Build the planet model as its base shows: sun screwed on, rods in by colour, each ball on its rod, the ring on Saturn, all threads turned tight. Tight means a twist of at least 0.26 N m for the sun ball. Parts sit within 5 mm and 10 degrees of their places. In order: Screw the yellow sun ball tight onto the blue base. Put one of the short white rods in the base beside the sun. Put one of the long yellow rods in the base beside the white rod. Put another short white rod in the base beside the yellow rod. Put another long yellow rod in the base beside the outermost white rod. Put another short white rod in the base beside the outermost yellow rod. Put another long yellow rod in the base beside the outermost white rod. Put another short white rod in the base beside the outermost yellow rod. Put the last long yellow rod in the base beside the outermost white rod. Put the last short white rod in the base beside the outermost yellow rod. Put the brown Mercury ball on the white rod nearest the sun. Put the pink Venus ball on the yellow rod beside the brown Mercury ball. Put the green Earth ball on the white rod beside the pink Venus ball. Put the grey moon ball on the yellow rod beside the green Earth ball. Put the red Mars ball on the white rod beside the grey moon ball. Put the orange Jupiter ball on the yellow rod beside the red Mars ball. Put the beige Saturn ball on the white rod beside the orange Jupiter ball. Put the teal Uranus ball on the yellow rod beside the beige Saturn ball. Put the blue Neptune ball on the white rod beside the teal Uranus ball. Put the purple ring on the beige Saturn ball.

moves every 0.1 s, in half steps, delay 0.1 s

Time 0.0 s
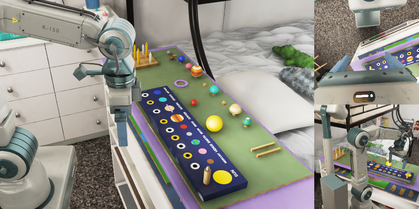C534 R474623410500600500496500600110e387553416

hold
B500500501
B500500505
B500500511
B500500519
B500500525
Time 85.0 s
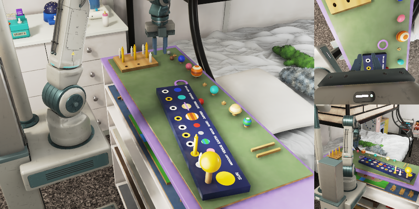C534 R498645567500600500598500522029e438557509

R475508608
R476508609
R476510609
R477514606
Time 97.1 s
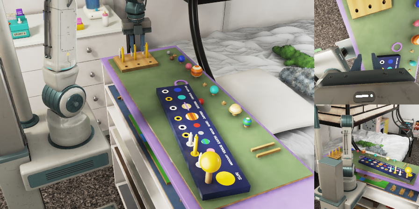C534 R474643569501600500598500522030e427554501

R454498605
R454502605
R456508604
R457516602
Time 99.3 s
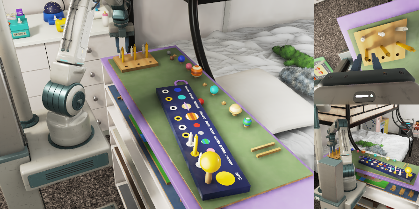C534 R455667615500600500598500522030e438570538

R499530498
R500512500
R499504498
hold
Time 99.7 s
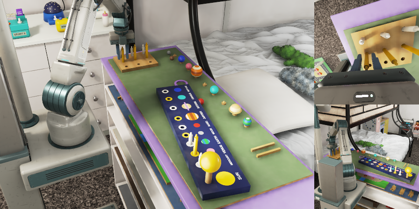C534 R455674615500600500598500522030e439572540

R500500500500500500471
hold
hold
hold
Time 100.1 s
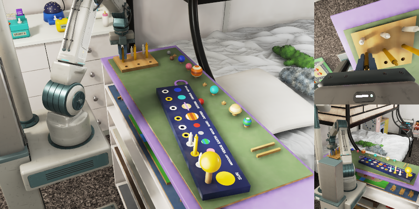C534 R455674615500600500598500522011e439572540

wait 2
R500490500
R501476497
R503454493
R508438483
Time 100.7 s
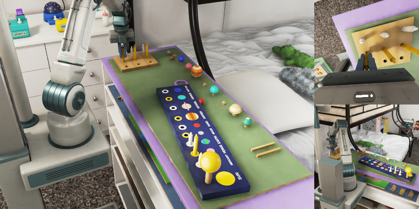C534 R455671614500600500598500522011e439571539

R519434456
R532440429
R540452409
R545464401
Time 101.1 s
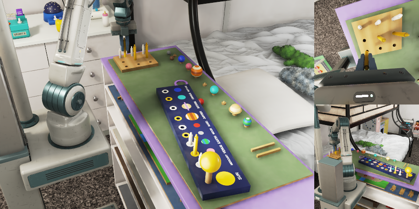C534 R460658604500600501598500522011e437565529

R545474398
R545480398
R546484395
R546486395
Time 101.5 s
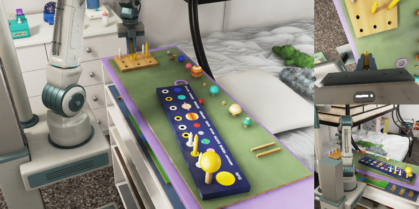C534 R469653583500600501598500522011e433558514

R547488397
R547490397
R547490397
R546488395
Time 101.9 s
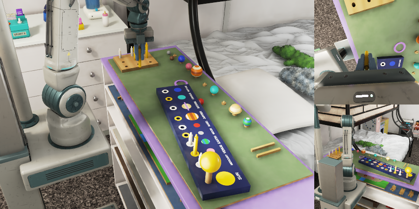C534 R478651564500600501598500522011e429554501

R546488395
R547488397
R547488397
R546488395
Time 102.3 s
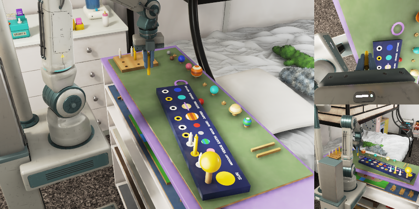C534 R488648539500600501598500522011e424553493

R546488395
R547490397
R547490397
R547488397
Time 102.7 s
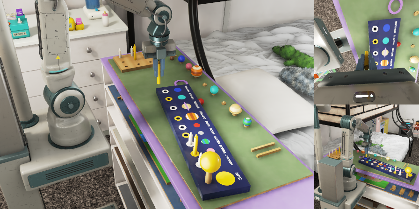C534 R498646517500600501598500522011e423553489

R547488397
R547492397
R547496397
R546500395
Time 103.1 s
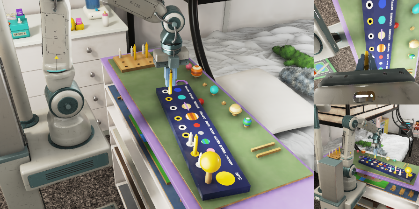C534 R507644496499600500598500522011e426553488

R546510395
R545522401
R536538421
R524548446
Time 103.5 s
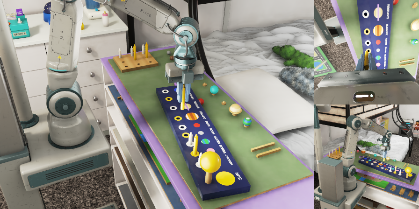C534 R516647475499600500598501522011e436554489

R513544472
R503532491
R500516500
hold
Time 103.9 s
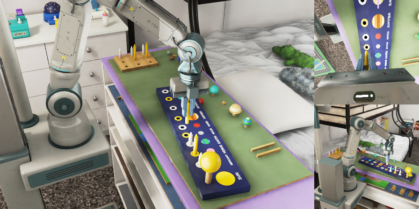C534 R519655469499600500598501522011e444556489

hold
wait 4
R500512500
R500526500
R501544502
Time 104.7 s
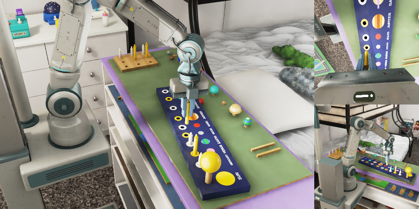C534 R519656470500600500598500522011e444557489

R501556502
R498552501
R498542501
R499532498
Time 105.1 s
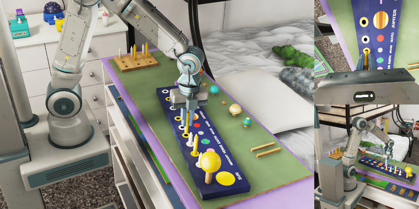C534 R519665470499600500598501522011e449558490

R499530498
R500528500
R500524500
R500516500
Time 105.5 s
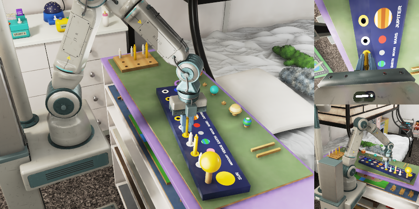C534 R519671470500600500598500522011e453560491

R500514500500500500500
hold
hold
R500508500
R500502500
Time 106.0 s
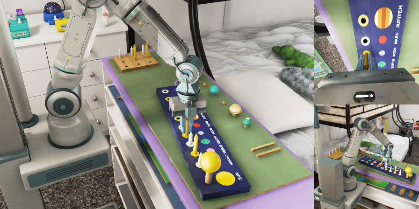C534 R519672470500600500598500522011e453560491

hold
R500502500500500500518
hold
R500500500
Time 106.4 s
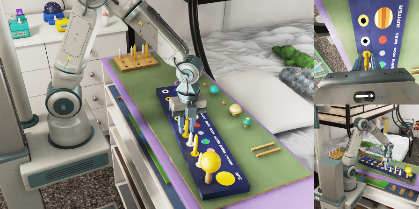C534 R519673470500600500598500522026e453560491

hold
hold
hold
R500488500
R500472500500498500500
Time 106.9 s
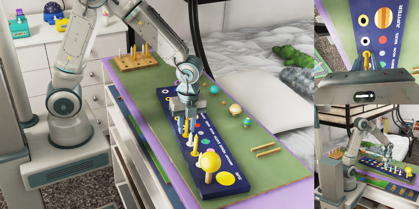C534 R519672470500600500598500522029e453560491

R499448503500494500500
R499424506500490500500
R496404512500488500500
R494394523500486500500
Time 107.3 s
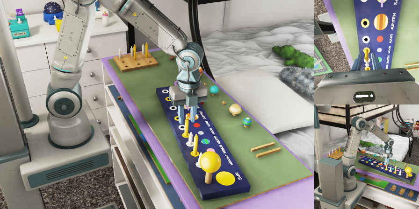C534 R519660471500600500596500527029e447557490

R485400543500486500500
R480414564500486500500
R472442585500486500500
R467472599501486502500
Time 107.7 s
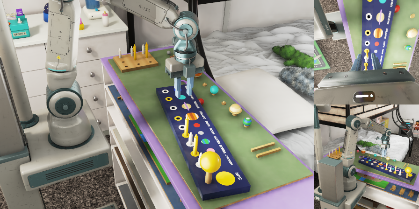C534 R515640481501600500593499536029e434554489

R463494608501486502500
R462504609500486500500
R460508610500486500500
R463508611501486502500
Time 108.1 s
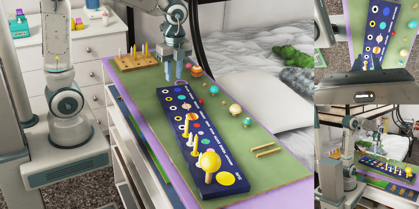C534 R508639503501600500589500545029e426553489

R463508611501484502500
R463510611500484500500
R462508609500486500500
R462508609501486502500
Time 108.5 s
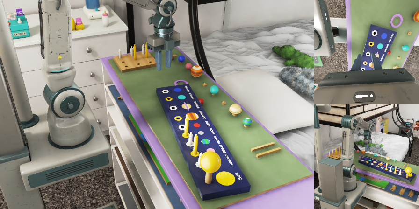C534 R501641523500600499584500554029e425553491

R462508609503486501500
R462508609502486499500
R463506611500486500500
R465508610501486502500
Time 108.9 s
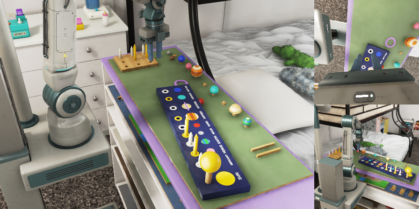C534 R492642549501600500578500563029e428554496

R465510610501486502500
R462508609502484499500
R462508609502484499500
R462508609500486500500
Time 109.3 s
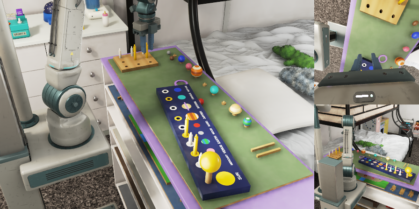C534 R485644572500600500570500571029e433556506

R463508608500486500500
R463508611503486501500
R465508610503486501500
R463508608500486500500
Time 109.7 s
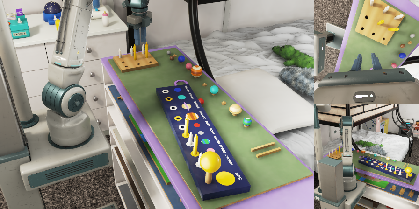C534 R477646595500600500563500578029e439560519

R462510609500484500500
R462512609500486500500
R464524605503486501500
R468538597503486501500
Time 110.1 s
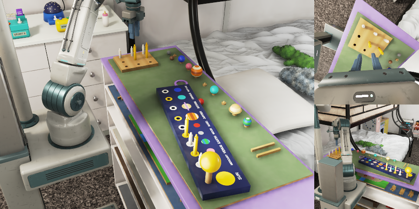C534 R469648618500600499554501584029e442569535

R476556573502486499500
R485564546500490500500
R493554519500494500500
R501536504
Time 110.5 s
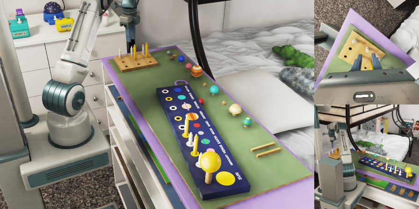C534 R464659632500600499547501588029e443580549

R502518499502498499500
hold
hold
hold
hold
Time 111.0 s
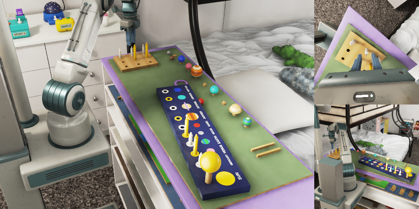C534 R465663632500600500546500589029e444581550

R502510499
R502522499
R502540499
R500550500
R499544498
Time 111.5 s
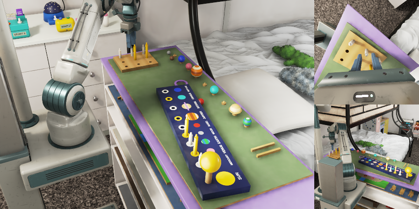C534 R465667632500600500546500589029e444582551

R499530498
hold
R500504500
R500500500
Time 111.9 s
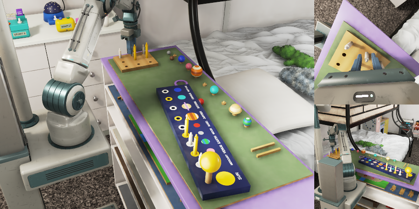C534 R465674632500600500546500589029e445584552

R500500500501500502471
hold
R500500500500500500500
hold
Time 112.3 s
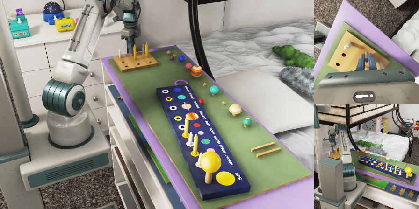C534 R465674632500600500546500589010e445584552

hold
hold
R499488498
R499474498
R501450497500504500500
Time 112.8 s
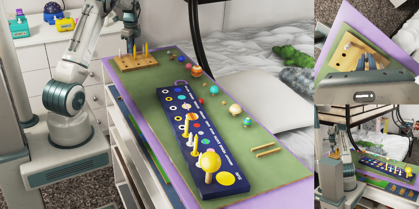C534 R465674632500600500546500589010e445584552

R502428496500508500500
R505406489500510500500
R508398476500514500500
R515402454500516500500
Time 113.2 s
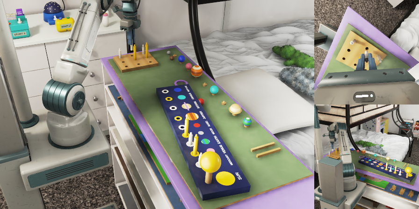C534 R465663631500600500549500587010e443580548

R524416431500516500500
R531444410498516501500
R535470398498516501500
R538490391500516500500
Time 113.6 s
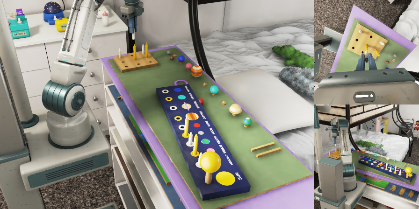C534 R469643618500600501560500580010e441569536

R538496391500516500500
R539498388497514499500
R538500391497514499500
R538500391500516500500
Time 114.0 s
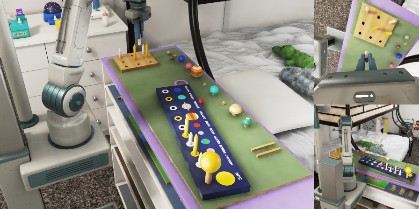C534 R476641598500600501567499574010e438561520

R537498389500516500500
R539498388500516500500
R538500391498516501500
R538500391498516501500
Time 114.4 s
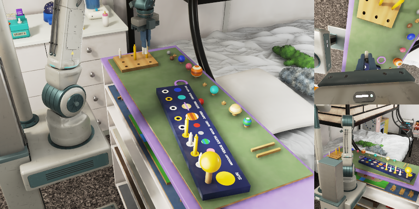C534 R485641572500600501576499565010e433556506

R538498391499516498500
R540498390499516498500
R540498390500516500500
R540500390498516501500
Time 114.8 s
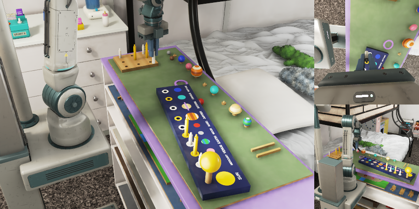C534 R493641549500600501583499556010e428554497

R538500391498516501500
R538500391499514498500
R538500391499514498500
R538500391500516500500
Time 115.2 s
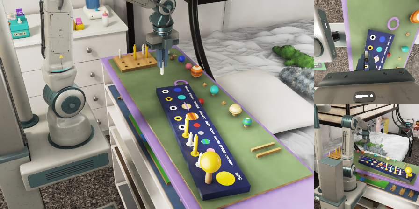C534 R500641529500600501588500547010e426553492

R540498390500516500500
R540500390498516501500
R538504391497516499500
R538516394499516498500
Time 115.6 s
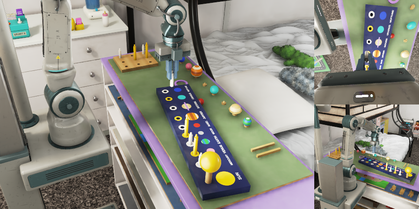C534 R509641503500600501593500536010e427553490

R536530402500516500500
R525550426500514500500
R517562453499512498500
R506552480
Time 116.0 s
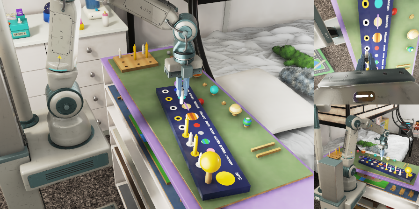C534 R515645485500600501597500526010e435554490

R501536494
R500518500
hold
hold
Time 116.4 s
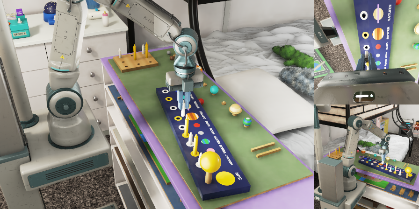C534 R517656480501600500597499522010e440555491

hold
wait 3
R500512500
R498526501
R498544501499502503500
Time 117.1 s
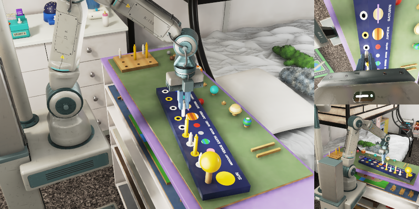C534 R517656480501600500597499522010e440555491

R498556501
R500554500500500500500
R500542500
R500530500
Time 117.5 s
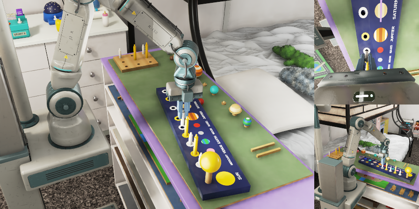C534 R516667481499600500598501522010e446557492

R500528500
R500528500
R500526500
hold
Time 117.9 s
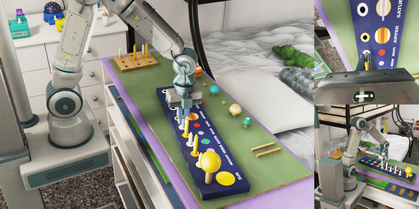C534 R517672481500600500598500522010e449558493

R498514501
hold
hold
R500508500
R500502500
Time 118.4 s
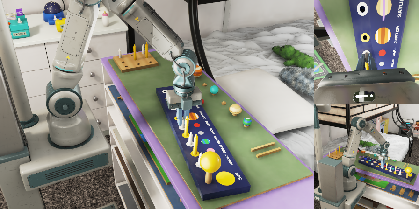C534 R517672481501600500598499522010e450559493

hold
R500500500500500500519
hold
hold
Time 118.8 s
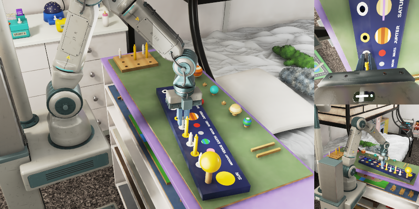C534 R517672481500600500598500522010e450559493

hold
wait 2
R500490500
R498474501
R496450508
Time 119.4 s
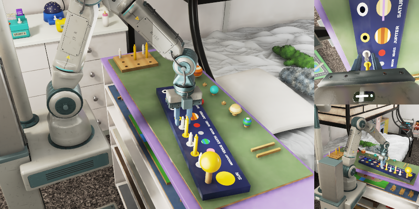C534 R517671481500600500598500522029e449558493

R493430519
R486420545
R479422566
R471436586
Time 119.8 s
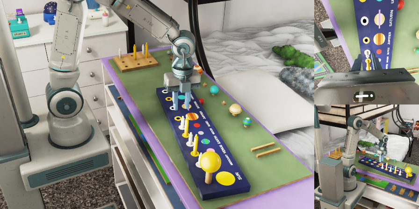C534 R514657487500600500598500522029e440555492

R466452597
R464468605
R463478608
R463486608
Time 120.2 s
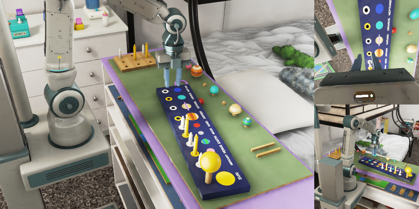C534 R507647507500600500598500522029e429553491

R463490608
R462494609
R462494609
R462496609
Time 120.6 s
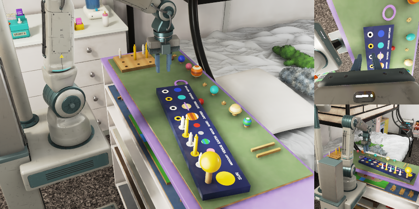C534 R501646527501600500598500522029e427553493

R462496609
R462494609
R463494608
R463494608
